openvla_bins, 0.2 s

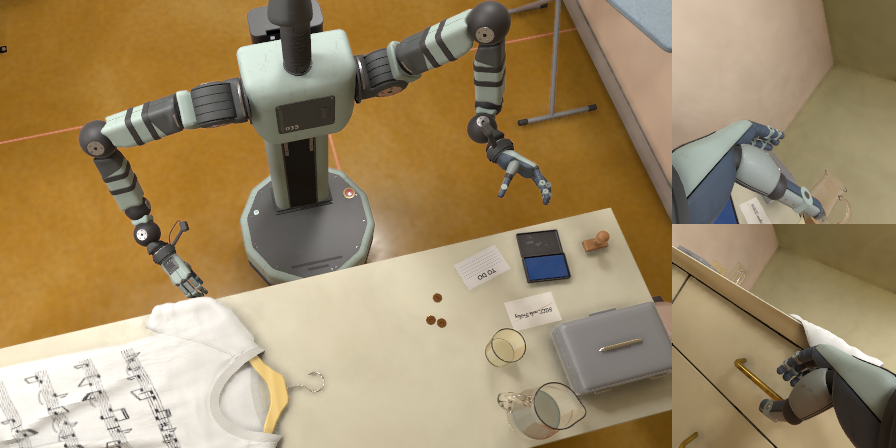R -364 169 1714, 55 60 58, 34 47 -81, 38, tips 13 14 104, 17 64 106, 4 65 105, -10 65 102. L 419 -64 1414, -13 91 -39, -99 -8 13, 81, tips 13 10 103, 18 -89 104, 3 -89 105, -11 -90 102. Camera 2513, 1 -39 -92

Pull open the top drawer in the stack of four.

131 132 129 128 128 128 115 128 129 128 128 128 128 128 127 128 128 128 128 128 128 128 128 128 128 255 128 128 128 128 128 128 128 128 128 128 128 128
